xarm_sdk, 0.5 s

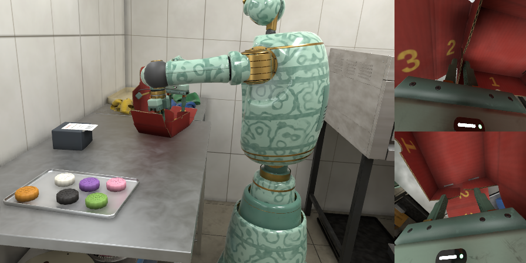R 527 -120 80, 0 1 -100, 100 4 0, 63. L 487 104 53, -13 -1 -99, 4 -100 0, 16. Base. Camera -152 1270 445, 36 -89 -30, -92 -39 5
right.set_servo_cartesian([527.1, -119.7, 80.0, -180.0, -0.6, 92.3])
right.set_gripper_position(488)
left.set_servo_cartesian([487.0, 104.0, 52.9, 179.8, 7.4, 2.2])
left.set_gripper_position(125)
base.move(0.0, 0.0, 0.0)

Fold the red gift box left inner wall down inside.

right.set_servo_cartesian([528.7, -121.9, 68.5, -180.0, -0.2, 92.7])
right.set_gripper_position(493)
left.set_servo_cartesian([495.9, 105.1, 115.2, 175.7, -2.3, 3.1])
left.set_gripper_position(202)
base.move(0.1, 0.0, 0.0)
